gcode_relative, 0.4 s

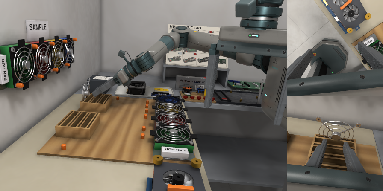R 813 -189 79, 81 0 -59, 0 -100 0, 46. L 369 318 225, 0 0 -100, 87 -49 0, 128. Base. Camera 555 777 385, 4 -95 -30, -100 -7 6

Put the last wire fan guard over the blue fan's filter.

T1 G91 G1 X12.3 Y-0.3 Z-4.7
